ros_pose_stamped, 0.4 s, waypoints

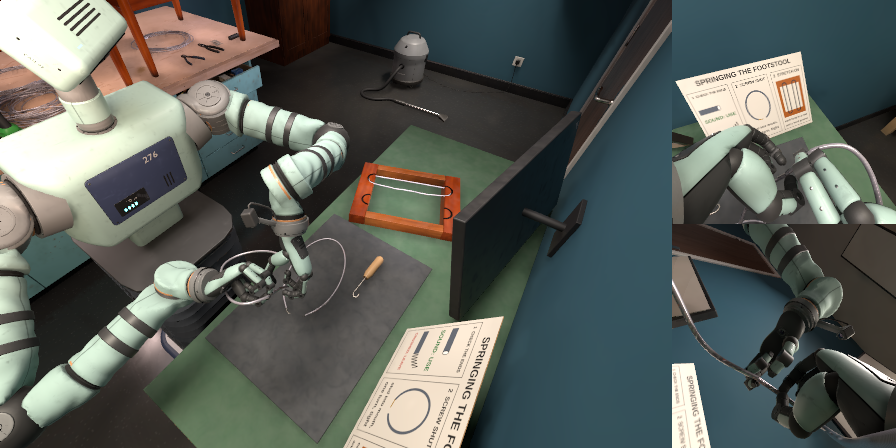R 483 -31 327, 97 9 -24, 17 48 86, 0, tips 13 35 91, 16 45 91, 5 38 53. L 473 -7 310, -29 -55 -78, -93 -5 38, 8, tips 15 -24 91, 15 -54 92, 5 -36 62. Base. Camera 725 -188 834, -37 54 -76, 82 57 1
right_pose: {position: {x: 0.4829, y: -0.0307, z: 0.3270}, orientation: {x: 0.378, y: 0.691, z: 0.342, w: 0.512}}
right_gripper: {position: 0.0000}
right_thumb: {thumb_x: 0.0130, thumb_y: 0.0355, thumb_z: 0.0909}
right_index: {index_x: 0.0159, index_y: 0.0449, index_z: 0.0914}
right_middle: {middle_x: 0.0054, middle_y: 0.0380, middle_z: 0.0531}
left_pose: {position: {x: 0.4734, y: -0.0066, z: 0.3097}, orientation: {x: 0.720, y: -0.612, z: 0.070, w: 0.320}}
left_gripper: {position: 0.0082}
left_thumb: {thumb_x: 0.0149, thumb_y: -0.0244, thumb_z: 0.0906}
left_index: {index_x: 0.0148, index_y: -0.0541, index_z: 0.0918}
left_middle: {middle_x: 0.0049, middle_y: -0.0363, middle_z: 0.0623}
base: {forward: 0.0000, left: 0.0000, turn_left: 0.000}

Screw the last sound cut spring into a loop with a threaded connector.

right_pose: {position: {x: 0.4827, y: -0.0299, z: 0.3302}, orientation: {x: 0.340, y: 0.648, z: 0.413, w: 0.543}}
right_thumb: {thumb_x: 0.0188, thumb_y: 0.0582, thumb_z: 0.0719}
right_index: {index_x: 0.0208, index_y: 0.0241, index_z: 0.0738}
left_pose: {position: {x: 0.4736, y: -0.0060, z: 0.3143}, orientation: {x: 0.725, y: -0.614, z: 0.048, w: 0.310}}
left_gripper: {position: 0.0084}
left_thumb: {thumb_x: 0.0150, thumb_y: -0.0241, thumb_z: 0.0906}
left_index: {index_x: 0.0148, index_y: -0.0540, index_z: 0.0918}
left_middle: {middle_x: 0.0049, middle_y: -0.0364, middle_z: 0.0622}
base: {forward: 0.0000, left: 0.0001, turn_left: 0.000}
